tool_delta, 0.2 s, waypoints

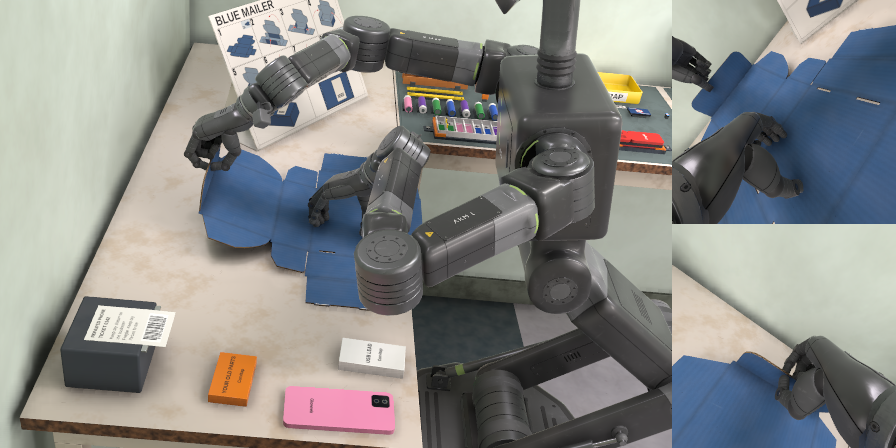R -165 774 1325, -9 100 0, -99 -9 5, 0, tips 18 41 106, 19 55 107, 6 43 73, -10 40 65, -21 39 59. L 89 858 1311, 0 100 1, 89 0 -46, 70, tips 15 -3 124, 21 -86 125, 4 -89 124, -13 -89 122, -28 -91 109. Base. Camera 1694, 5 55 83, 100 -9 0

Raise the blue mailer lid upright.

R500481464484499500500t501509495i502491495m500500497r500500497l501501497 L498504518497499501485t500496501i501500500m500501501r500499500l500499500 B500500500
